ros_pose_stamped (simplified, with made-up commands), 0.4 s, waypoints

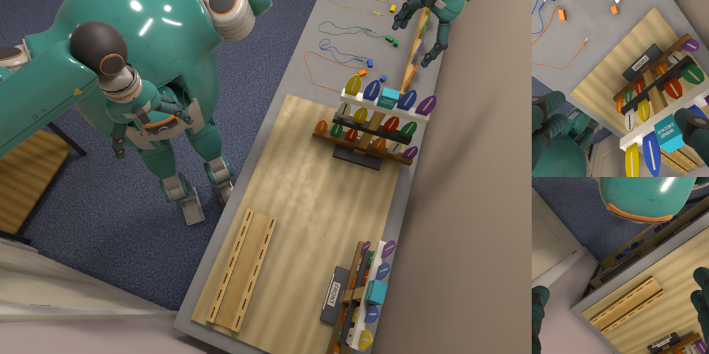R 263 -16 381, 0 0 -100, -19 98 0, 126, tips 0 -75 146, 12 74 147, -12 74 147. L 265 602 361, -3 -20 -98, 100 -5 -2, 99, tips 0 59 145, 12 -58 147, -12 -57 147. Base. Camera 664 57 985, -34 15 -93, 41 91 -1
right_pose: {position: {x: 0.2629, y: -0.0156, z: 0.3806}, orientation: {x: 0.096, y: -0.995, z: 0.000, w: 0.001}}
right_gripper: {position: 0.1261}
right_thumb: {thumb_x: 0.0000, thumb_y: -0.0749, thumb_z: 0.1456}
right_index: {index_x: 0.0115, index_y: 0.0736, index_z: 0.1467}
right_middle: {middle_x: -0.0115, middle_y: 0.0736, middle_z: 0.1467}
left_pose: {position: {x: 0.2652, y: 0.6022, z: 0.3611}, orientation: {x: 0.720, y: 0.687, z: -0.080, w: 0.061}}
left_gripper: {position: 0.0990}
left_thumb: {thumb_x: 0.0000, thumb_y: 0.0587, thumb_z: 0.1453}
left_index: {index_x: 0.0115, index_y: -0.0575, index_z: 0.1469}
left_middle: {middle_x: -0.0115, middle_y: -0.0573, middle_z: 0.1468}
base: {forward: 0.0000, left: 0.0000, turn_left: 0.000}

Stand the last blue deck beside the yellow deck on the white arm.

right_pose: {position: {x: 0.2629, y: -0.0155, z: 0.3804}, orientation: {x: 0.096, y: -0.995, z: 0.000, w: 0.001}}
left_pose: {position: {x: 0.2326, y: 0.6818, z: 0.3442}, orientation: {x: 0.555, y: 0.825, z: -0.058, w: 0.085}}
left_gripper: {position: 0.0997}
left_thumb: {thumb_x: 0.0000, thumb_y: 0.0589, thumb_z: 0.1460}
left_index: {index_x: 0.0115, index_y: -0.0576, index_z: 0.1472}
left_middle: {middle_x: -0.0115, middle_y: -0.0578, middle_z: 0.1467}
base: {forward: 0.0000, left: -0.0001, turn_left: 0.000}
